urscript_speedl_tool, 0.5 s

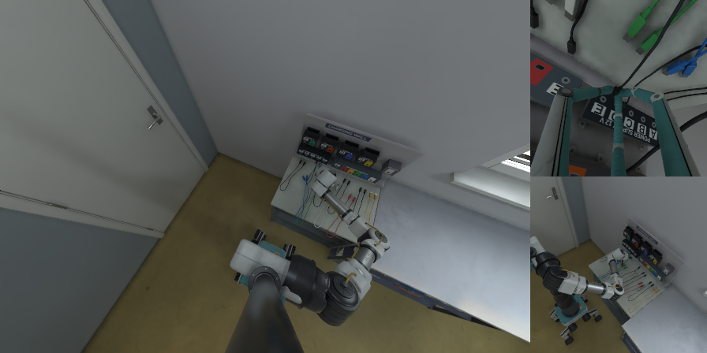R 379 1103 570, 16 79 60, -95 -4 31, 4, tips 0 -17 197, 1 3 199, -5 2 200. Base. Camera 1933, 0 91 42, 100 0 0

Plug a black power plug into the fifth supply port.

speedl(in_tool([-0.045, -0.008, 0.034, -0.07, -0.04, 0.05]), a=5)
rq_move(172)
set_thumb([0.000, 0.000, 0.000])
set_index([0.000, 0.000, 0.000])
set_middle([0.000, 0.000, 0.000])
set_base([0.000, 0.000, 0.000])
